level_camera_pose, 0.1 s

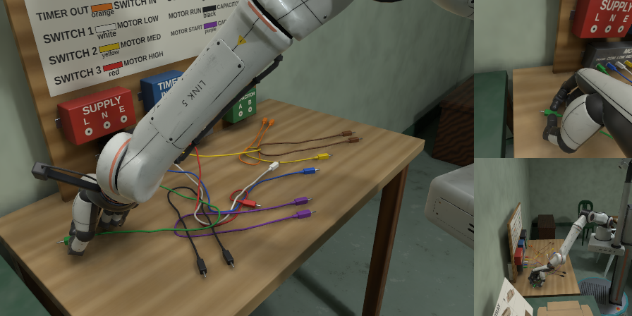R -325 490 587, -47 88 -11, -22 0 97, 0, tips 25 51 154, 27 79 157, 9 64 89, -14 60 79, -31 59 72. Base. Camera 497, -2 48 88, 100 4 0
R419623397453588489478500597000t500500500i500500500m500500500r500500500l500500500 B500500500

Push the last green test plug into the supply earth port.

R419618396452587487476501597000t501508497i501491496r500501499l501500500
